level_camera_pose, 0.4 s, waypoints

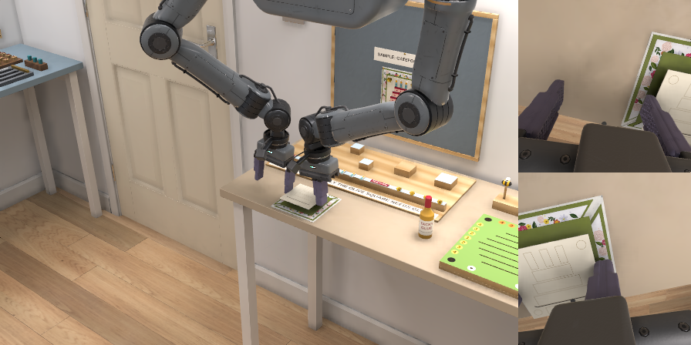R 130 928 1513, 7 100 -6, 78 -9 -62, 0. L 4 924 1611, -7 100 6, 78 9 -62, 93. Base. Camera 963, -2 48 87, 100 4 0
R532732628507600494578491438000 L501731653493600506578509438093 B500500500

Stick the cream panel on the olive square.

R533735630507600495578492438000 L503734654493600505578509438094
